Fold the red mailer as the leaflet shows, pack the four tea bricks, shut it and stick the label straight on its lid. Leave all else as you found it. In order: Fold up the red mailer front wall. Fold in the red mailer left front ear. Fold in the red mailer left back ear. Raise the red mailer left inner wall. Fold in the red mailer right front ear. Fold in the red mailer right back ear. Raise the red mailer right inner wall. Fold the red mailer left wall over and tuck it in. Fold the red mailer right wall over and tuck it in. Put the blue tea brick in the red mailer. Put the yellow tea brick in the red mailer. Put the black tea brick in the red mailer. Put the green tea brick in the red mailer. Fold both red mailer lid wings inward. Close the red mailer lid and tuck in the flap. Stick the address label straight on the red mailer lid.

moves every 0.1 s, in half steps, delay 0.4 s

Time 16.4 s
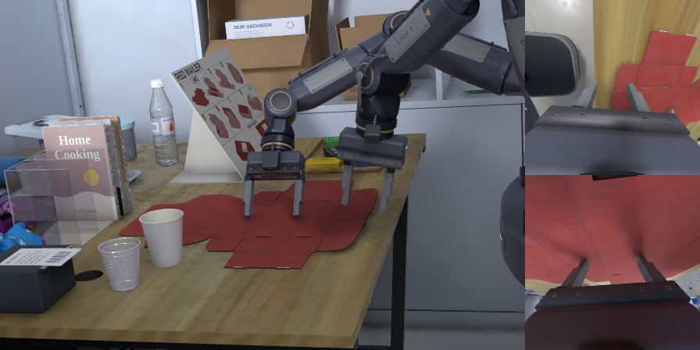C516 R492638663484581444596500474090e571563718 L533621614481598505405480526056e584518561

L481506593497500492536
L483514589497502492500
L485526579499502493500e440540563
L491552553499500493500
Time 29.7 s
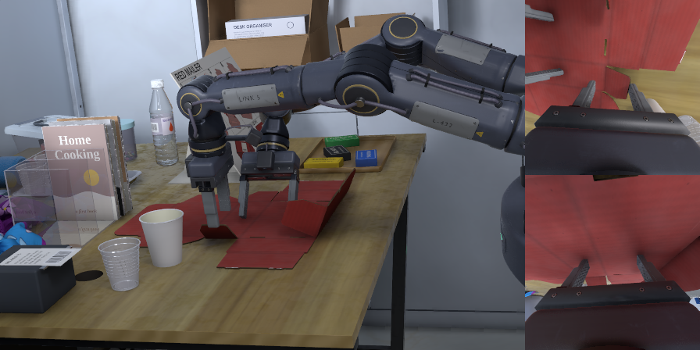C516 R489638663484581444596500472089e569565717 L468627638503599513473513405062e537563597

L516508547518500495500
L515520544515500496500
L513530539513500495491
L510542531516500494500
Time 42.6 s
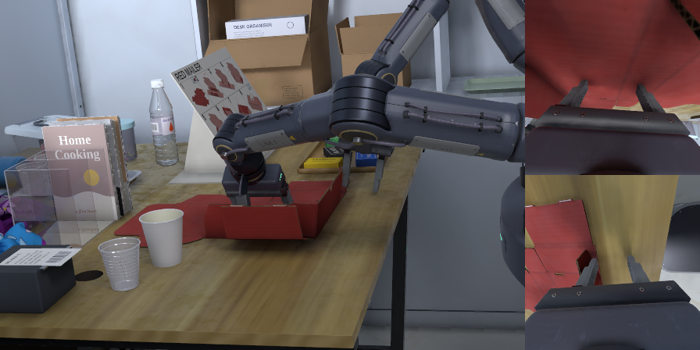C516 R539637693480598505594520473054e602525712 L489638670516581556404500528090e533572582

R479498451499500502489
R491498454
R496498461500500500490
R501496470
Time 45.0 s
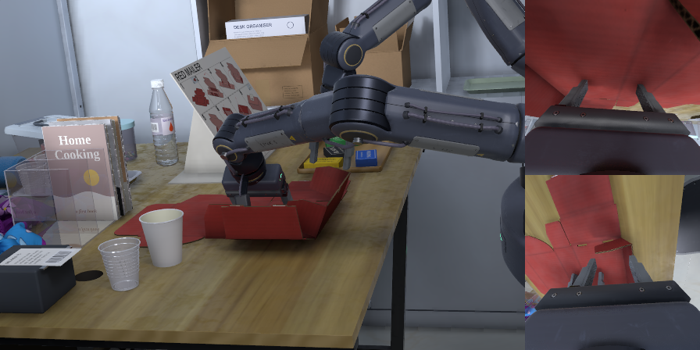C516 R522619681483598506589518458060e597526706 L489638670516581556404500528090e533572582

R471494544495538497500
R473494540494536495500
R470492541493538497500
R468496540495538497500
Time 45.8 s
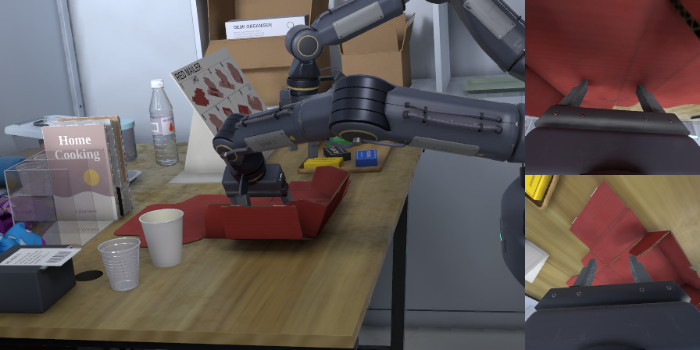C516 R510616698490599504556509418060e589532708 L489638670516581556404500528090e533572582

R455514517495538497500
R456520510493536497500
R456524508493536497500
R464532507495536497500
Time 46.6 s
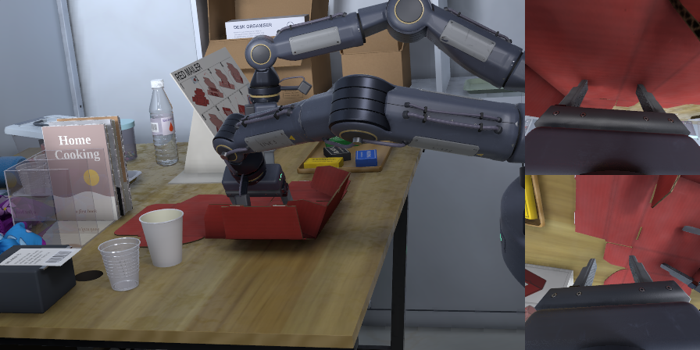C516 R491622709497600498499498400060e571551705 L489638670516581556404500528090e533572582

hold
R502500501
R502500501500500500500
hold
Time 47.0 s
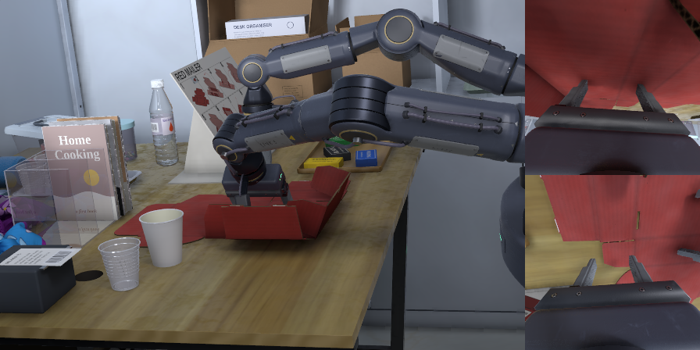C516 R488631709498600495475494403060e566560704 L489638670516581556404500528090e533572582

hold
R503520499 L503522499496500498500
R502540496 L503526499495500496500
R500540496
R499526493
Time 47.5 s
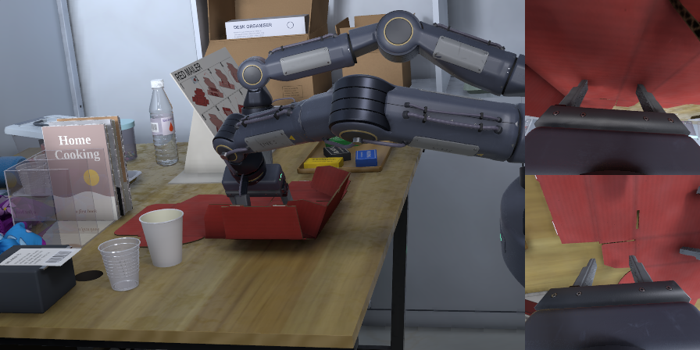C516 R488632709498600494472494404060e566561705 L489638670516581556404500528090e533572582

R495512482
R493502472
R496494476
R498488486
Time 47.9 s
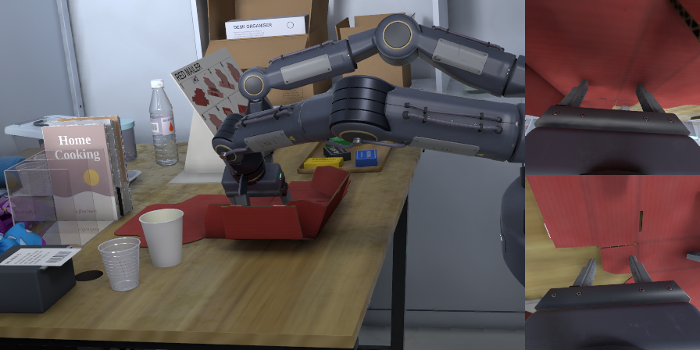C516 R488638708499600494473494404060e565563705 L489638670516581556404500528090e533572583

R498480486497500501500
R497476483
R497470479495500502500
R496468476490500502500
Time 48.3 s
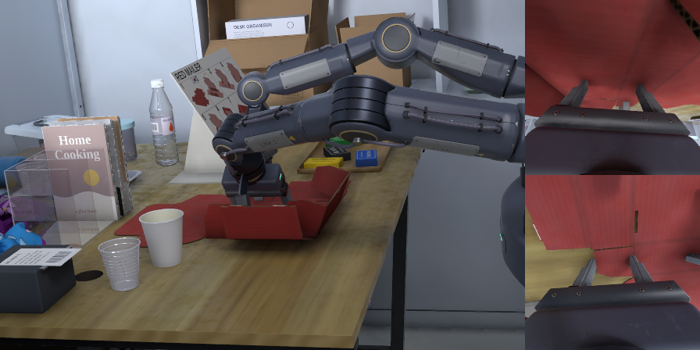C516 R487639706499600495472495404062e564564703 L489638670516581556404500528090e533572582

R494466471485498504500
R492466465480498506500
R490466460475500506500
R491468463474500508500
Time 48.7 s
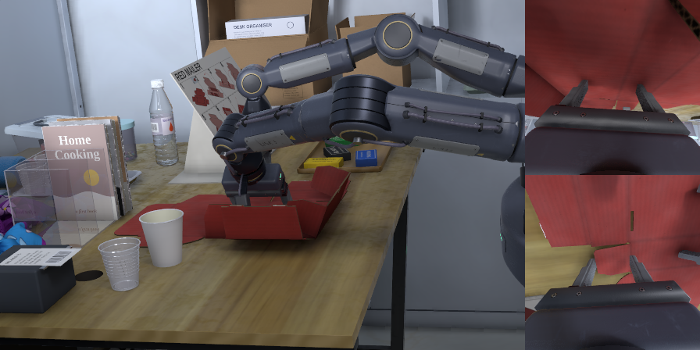C516 R487635705499600496472495404062e565562702 L489638670516581556404500528090e533572583

R490470464477500507500
R489474462480500506500
R490484460484500506500
R489492462487500505500
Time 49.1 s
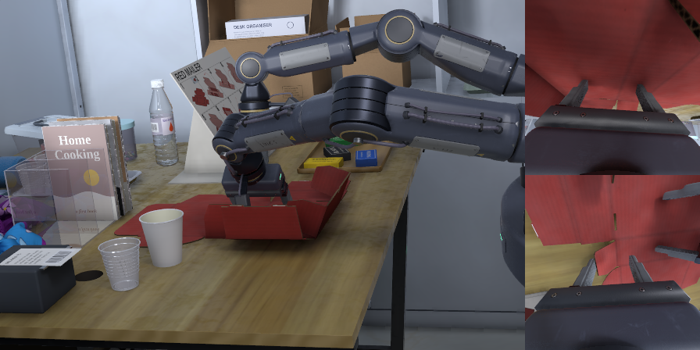C516 R485627699495598483472483405060e566560703 L489638670516581556404500528090e533572582

R490504460488500503500
R490516464489500504490
R492528470487500505500
R494534475483500503480
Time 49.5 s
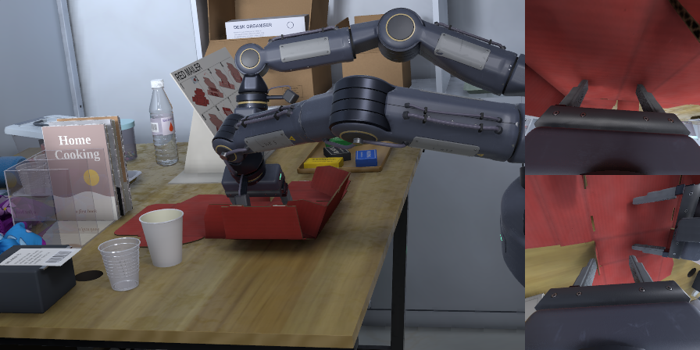C516 R483622691491595469474468409060e566560705 L489638670516581556404500528090e533572582

R496538485485500504500
R497538488487500505500
R500534496492500503500
R501526498
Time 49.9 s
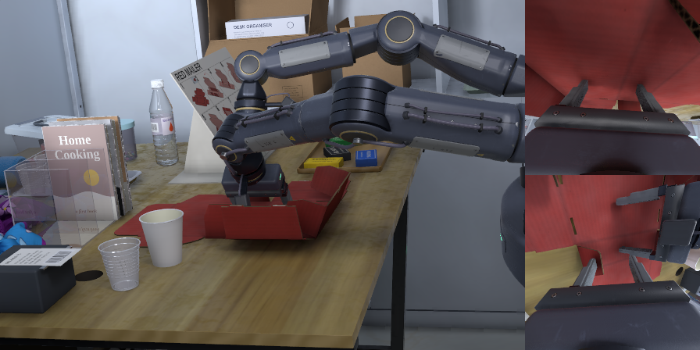C516 R481624684488592462475460412060e565562705 L489638670516581556404500528090e533572582

R500514500
R501500503501500498510
R503476508508500497500
R505446513518500495530
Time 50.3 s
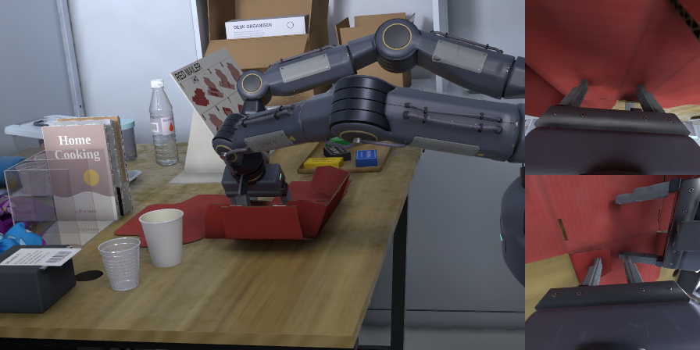C516 R480633681486587452476450417040e565566708 L489638670516581556404500528090e533572582

R505426518527500495500
R510426522530500492540
R524434533526500492540
R543454544518500495500
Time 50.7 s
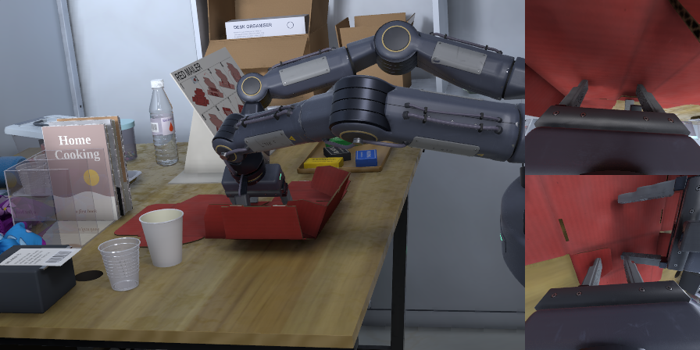C516 R480634681487587453476451416040e565566707 L489638670516581556404500528090e533572582

R564484552513500495500e549434538
R576508555513500495500
R580520555513500495500
R580524555513500495500
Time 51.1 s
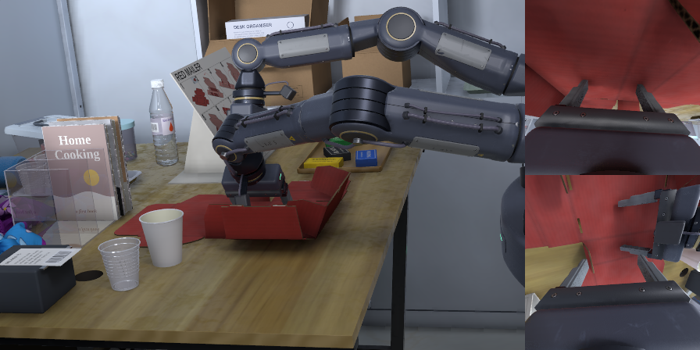C516 R482619685491595470474469409092e566558701 L489638670516581556404500528090e533572583

R578528556513500495500
R571536555513500495500
R552552550513500495500
R534566546513500495500
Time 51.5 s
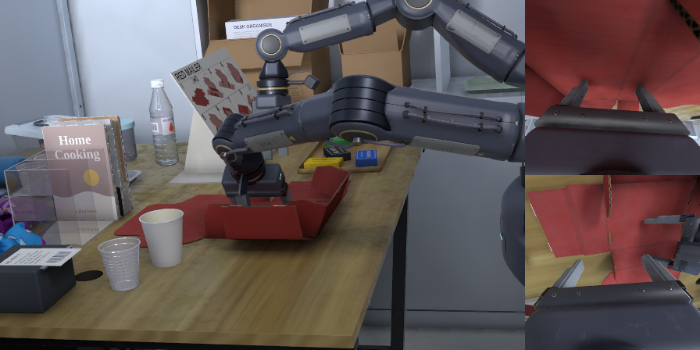C516 R498617698494598482473481406110e578543709 L489638670516581556404500528090e533572583

R516546527
R505514509503500499500
hold
hold
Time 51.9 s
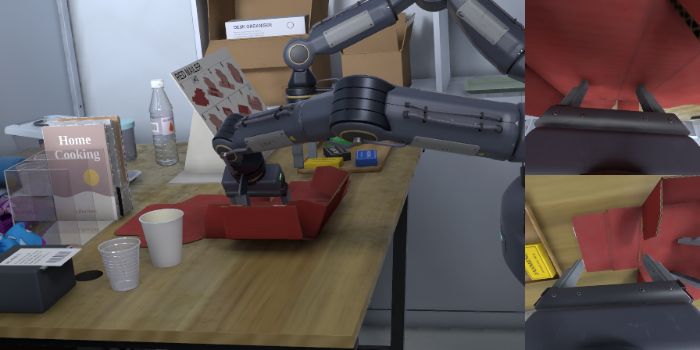C516 R513626710497600492472491404110e586537713 L489638670516581556404500528090e533572583

hold
hold
R500500500
hold
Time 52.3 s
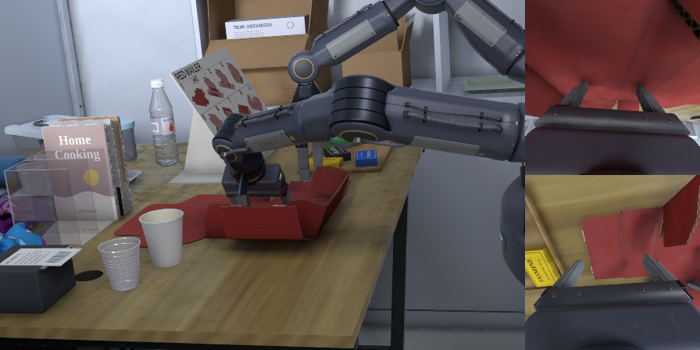C516 R515632713499600496472495404110e585538714 L489638670516581556404500528090e533572583

hold
R500500500
hold
R500500500
R500512500 L503526499496500498500
R500532500 L504526500498500504500
R503540499 L505526498499500506500
R501530498
R498516490
R495506478
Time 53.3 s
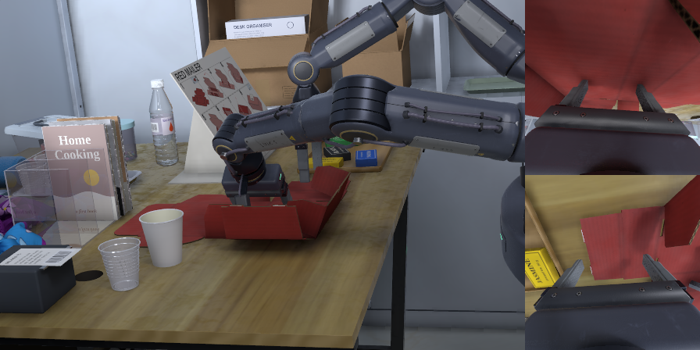C516 R514634713499600496472495404110e585539714 L489638670516581556404500528090e533572582

R495498473
R495492482
R498484481
R496480480
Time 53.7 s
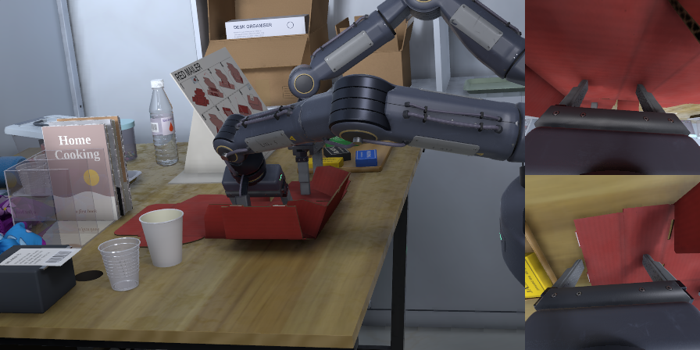C516 R514640712499600496472496404110e582541714 L489638669516581557404499527090e533571582

R497476479
R494470475492500503500
R493466472487500505500
R491464467480498506500
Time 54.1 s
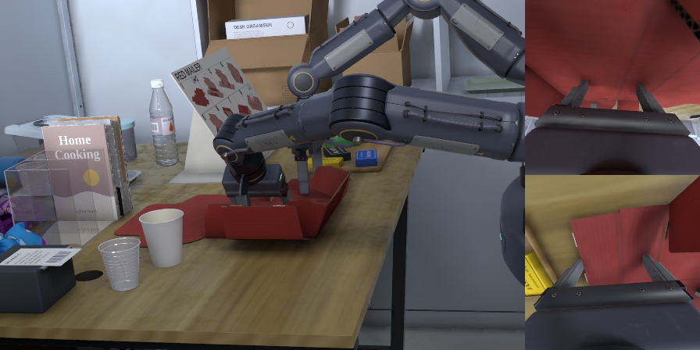C516 R514638712499600497472497404110e582541712 L489638669516581556404499527090e533571582

R491462463477498507500
R487462457474500508500
R487466452472498509500
R488474450472498509500
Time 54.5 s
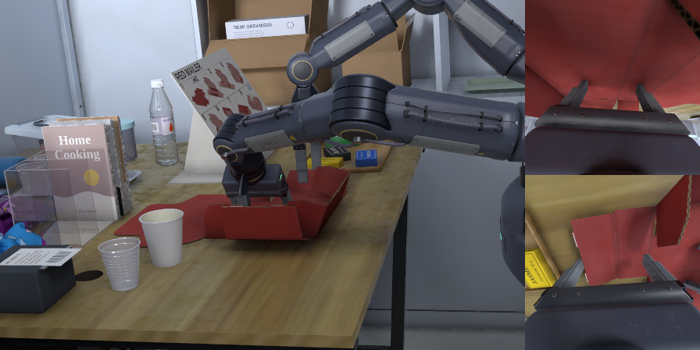C516 R513631710498600494471494404110e584538712 L489638669516581556404499527090e533571582

R486484449474498508500
R486494449478498505500
R487506452482498505500
R487518457485500504500
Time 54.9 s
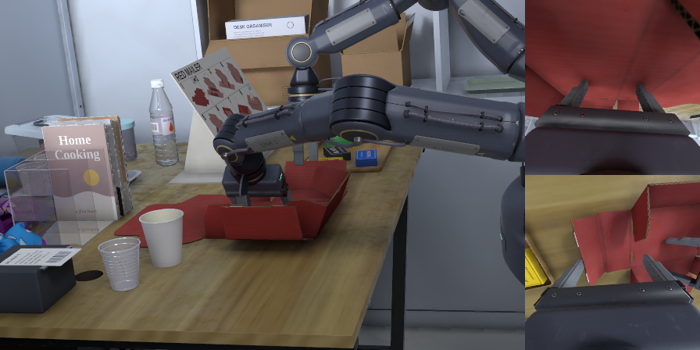C516 R512623705494598481472481406110e588537715 L489638669516581557404499527090e533572582

R490526464
R493534472
R498520486499498502500
R505504509507498499500 L504526500497502505500
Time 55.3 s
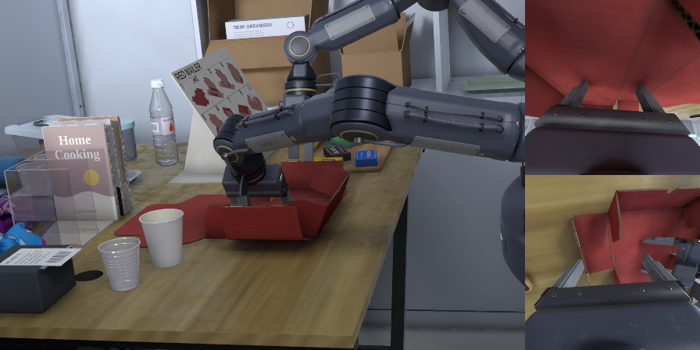C516 R509619694491595469473468409109e588537715 L489638669516581557404499527089e533572582

R510508527517500497500
R512528536525500494500
R510546531528500493500
R506558516528500491500
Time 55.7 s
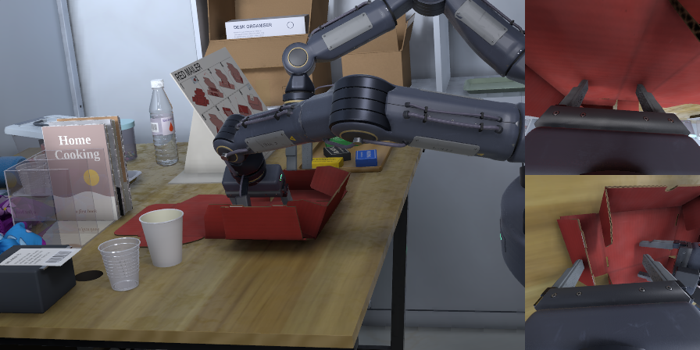C516 R508624691491595469473467409110e585539715 L489638669516581557404500527089e533572581

R501556503523500493500
R500546496515500496500
R498530490 L504526500
R495512478
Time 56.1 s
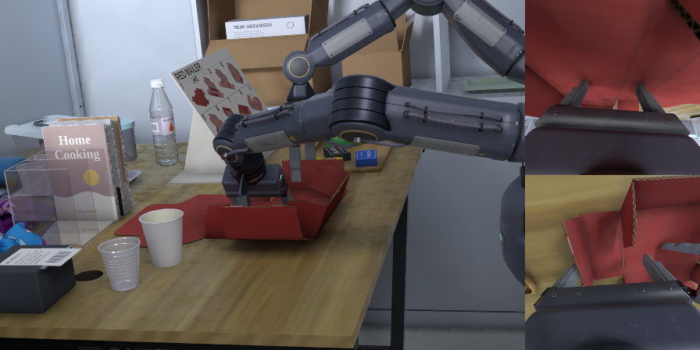C516 R510631697496599486472486405110e583538711 L489638669516581557404500527090e533572582

R496498480
R497492483
R498484481
R496476480492500503500
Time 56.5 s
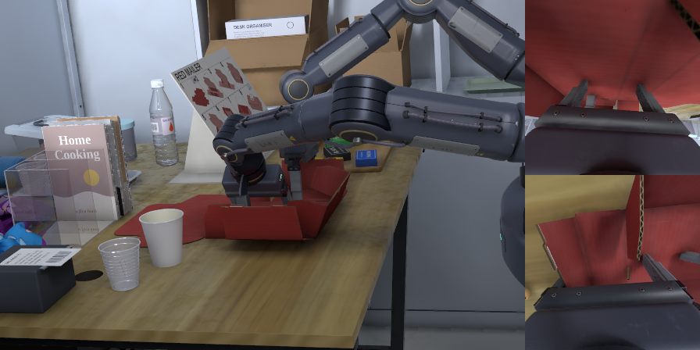C516 R509639696499600496472496404110e578542705 L489638669516581557404500527090e533572582

R495468478487500505500
R494458475482500505500
R494454471477498507500
R493452468474498508500
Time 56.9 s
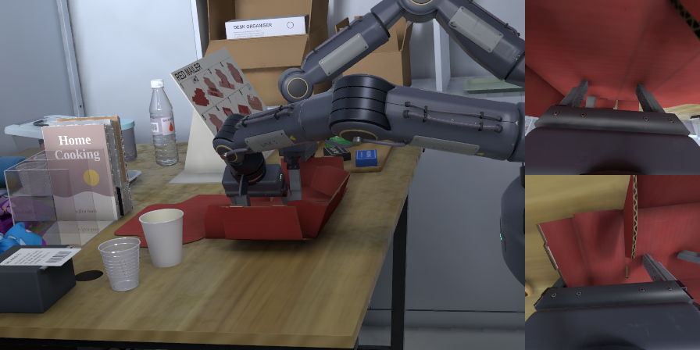C516 R509638696499600497472497404110e578541704 L489638669516581556404500528090e533571582

R492458465474500508500
R490460464476500509500
R496468485
R506472516497500501500e512498517
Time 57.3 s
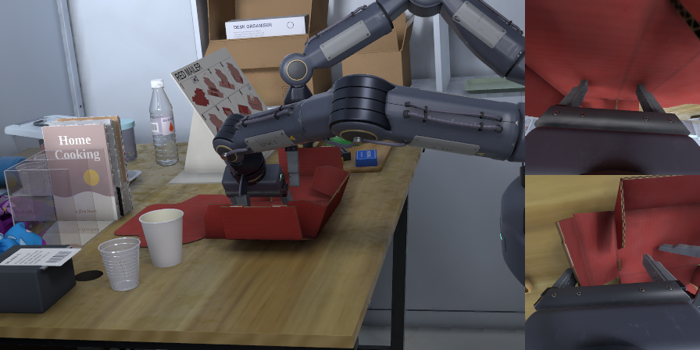C516 R508629693496599486472485405110e581539707 L489638669516581556404499528090e533572582

R512462536505500498500
R512438536508500497500
R504436524507492499500 L507512499493500506465
R492462507506476501500 L513486500488500508500
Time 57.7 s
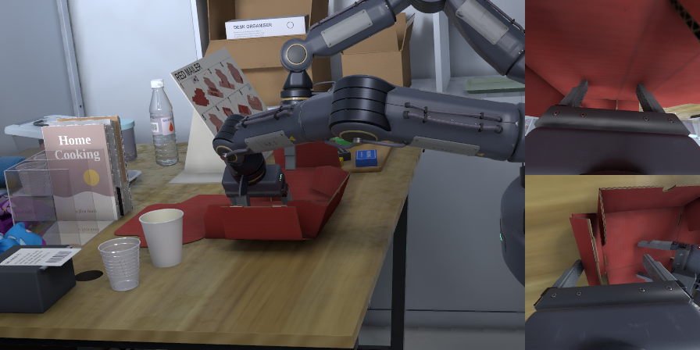C516 R507621689492597475473474407110e584537710 L489638669516581557404500528090e533572582

R486484496505464503500 L533470504486500507500
R485488491505462504500 L555468510486500507500
R484488492505462504500 L567484511485500504500
R482490492504460506500 L573494514483500503500
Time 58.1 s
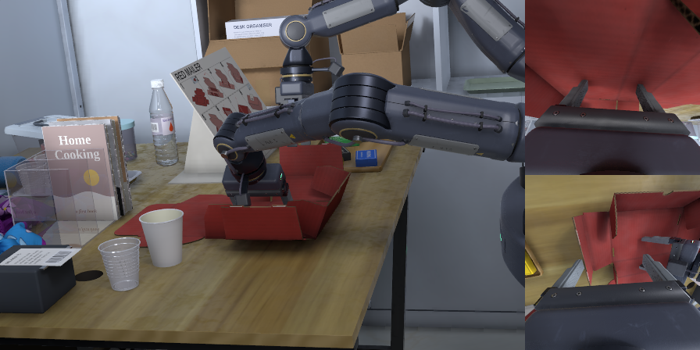C516 R508610696494598480477479405110e588534711 L490638669515583554404500528090e533571582

R483492494504462506500 L555500510488500503500
R483492494505462504500 L529500505
R481496493505462504500 L507498499
R479500497505462504500 Le495510497
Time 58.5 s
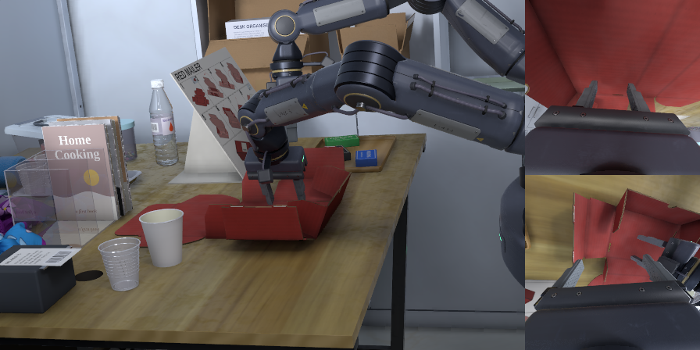C516 R504608694497598482506482402110e584537710 L501633672512589545404500528055e537559584

R480502500505462504500
R480506500505464504500
R481510502504464506500
R485514504504462506500
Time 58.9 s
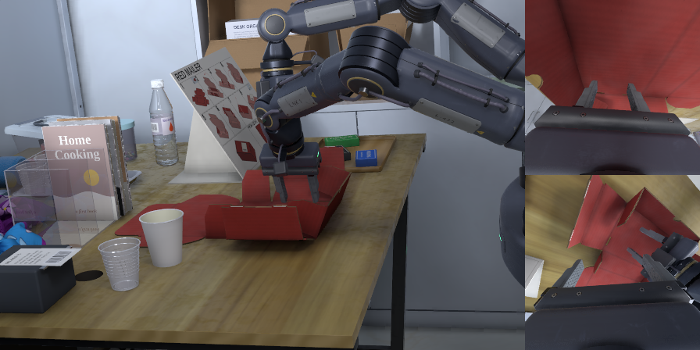C516 R500607693499599484535486407110e580541708 L507633673511591541404500528055e540555586

R484514506505462504500
R486514507505462504500
R487516505505462504500
R488518508505462504500
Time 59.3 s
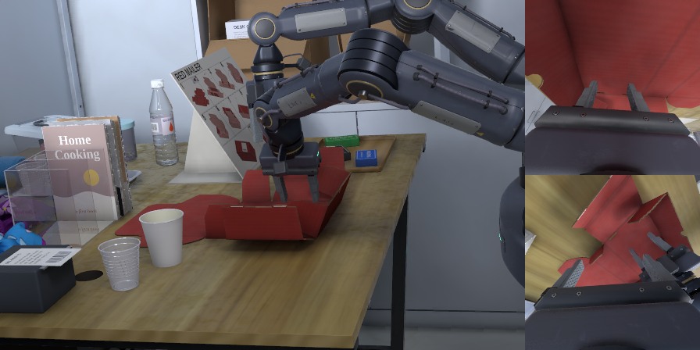C516 R495608694499599487560490420110e575546706 L507633673512590541404500528055e539555585

R489516506504462506500
R488518508504462506500
R485520508505464504500
R480528510503468503500
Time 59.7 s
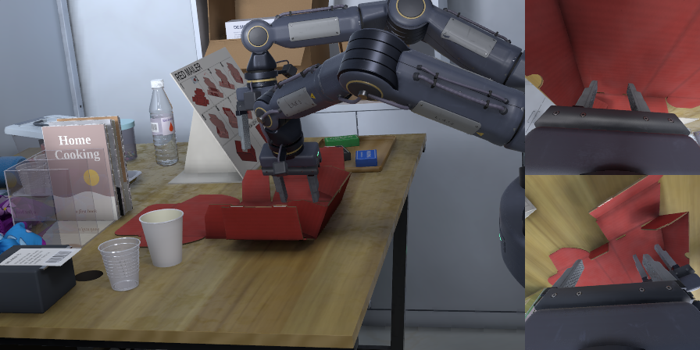C516 R492612695500599490580494441110e571551705 L507633673512590541404500528055e539555585

R483524508503478503500
R494512504
hold
R502498501500500500500
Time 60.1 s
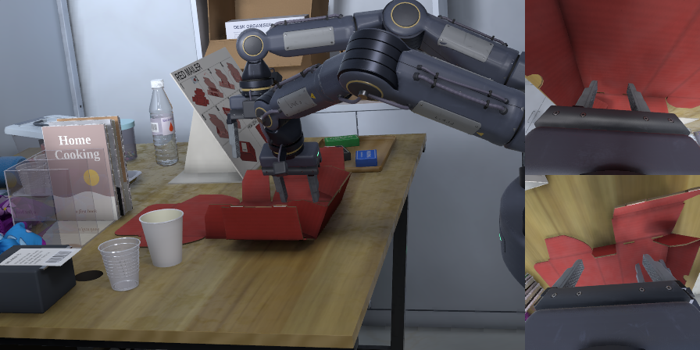C516 R488616697499600493594499465110e568555704 L507633673512590541404500528055e539555585

R502498501
hold
R503520497 L503506499
R506560496 L503518499
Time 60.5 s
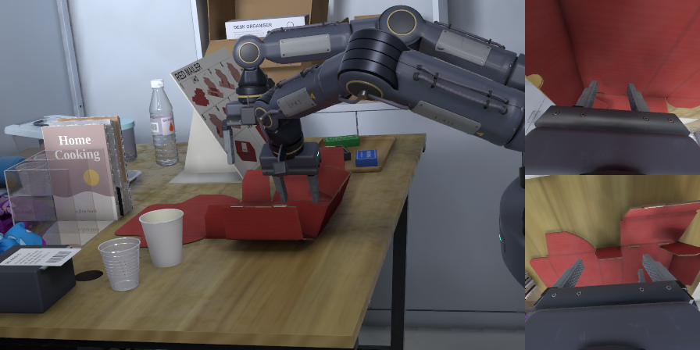C516 R487619698498600493596500472110e566559703 L507633673512590541404500528055e539555585

R506566496 L501528498
R503534497 L501530498
R512504497 L503522497
R528492491
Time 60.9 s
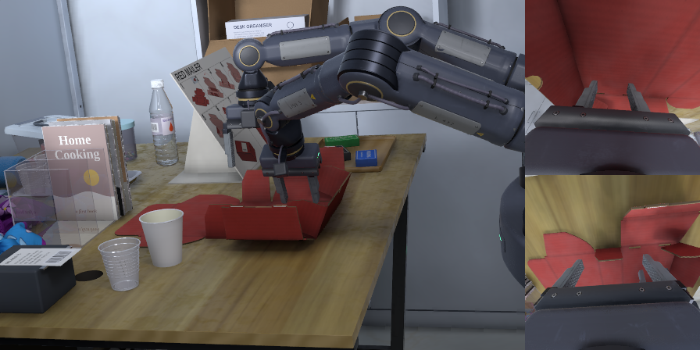C516 R487622698498600493596500472110e566559703 L507635673512590541404500528055e539556585

R538486489 L503514499
R541482488499500497500
R549480485497500492500
R552478482496498485500 L503514499
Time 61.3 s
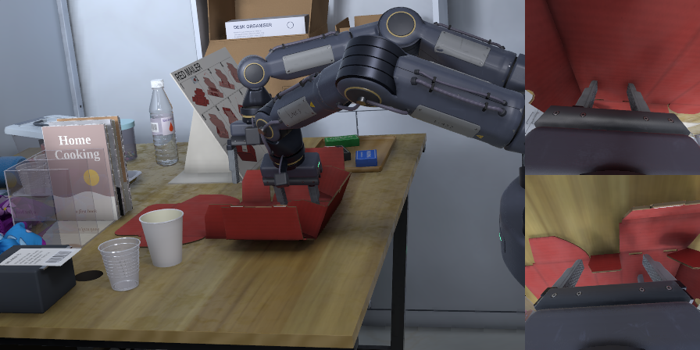C516 R488629697498600493596500472110e567560706 L507638672511590541404499528055e538558585

R554480483495496478500
R552486482492496474500
R552494482492498474500
R551502484495498478500
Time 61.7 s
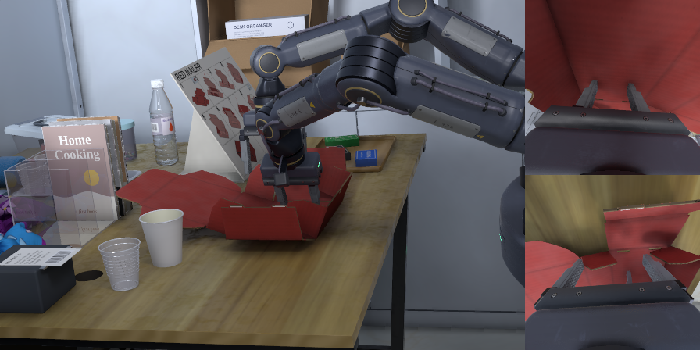C516 R495625695497600493596500471110e573551709 L507638672512590541404500528055e538558585

R553508485495498482500
R551516484496498485500
R543520487498500490500
R533524491501500498500e515492516
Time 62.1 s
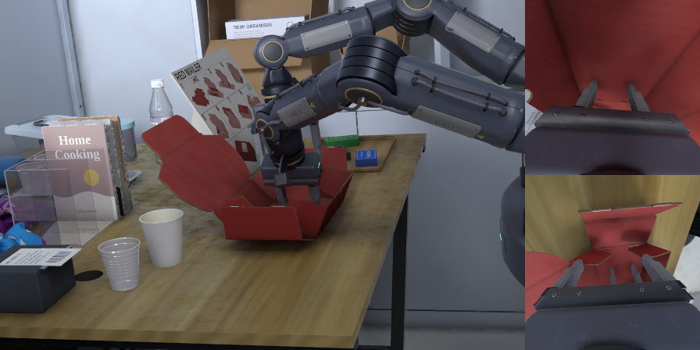C516 R505619692510599489595487472110e575548709 L507638672512590541404500528055e538558585

R522524495502500505500
R512522497504500511500
R502520501502502510487
R494516504500502504500
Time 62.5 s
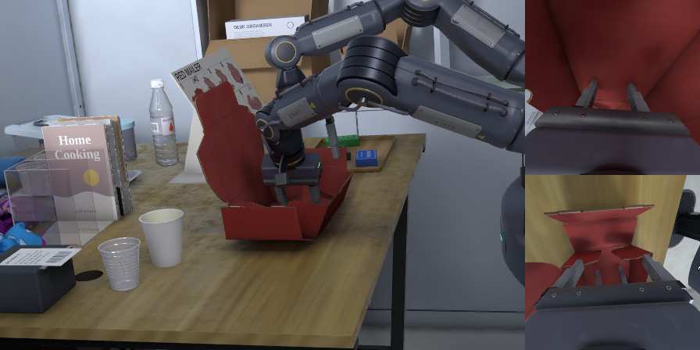C516 R513620690514598488595483473110e579543711 L507638672512590541404500528055e538558585

R489516506502500501478 L502514501498500499500
R489520506502500501500
R489524506502500501468
R489524504503500503500
